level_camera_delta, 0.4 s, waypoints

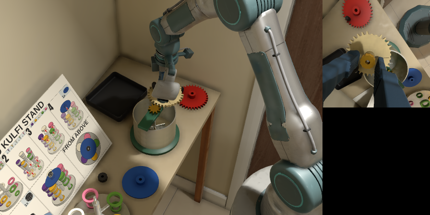R 17 1053 968, 0 100 1, 12 1 -99, 35. Camera 1234, 0 76 65, 100 0 0

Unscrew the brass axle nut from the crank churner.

R486500506499610501500
